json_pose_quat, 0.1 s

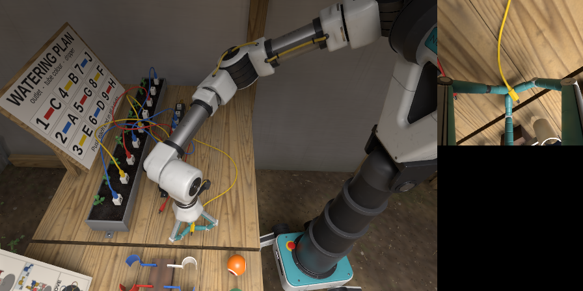R 515 -6 -6, -1 0 -100, -28 96 0, 8, tips 0 -10 165, 11 7 167, -8 1 165. Base. Camera 473 331 786, -8 -65 -76, -99 11 1
{"arm": {"position": [0.515, -0.006, -0.006], "rotation": [0.003, 0.141, -0.990, 0.001], "gripper": 0.008, "thumb": [0.000, -0.010, 0.165], "index": [0.011, 0.007, 0.167], "middle": [-0.008, 0.001, 0.165]}, "base": [0.000, 0.000, 0.000]}

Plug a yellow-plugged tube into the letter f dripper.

{"arm": {"position": [0.518, -0.008, -0.020], "rotation": [0.000, 0.139, -0.990, 0.001], "gripper": 0.000, "thumb": [0.000, -0.005, 0.163], "index": [0.001, 0.000, 0.161], "middle": [-0.001, 0.000, 0.162]}}
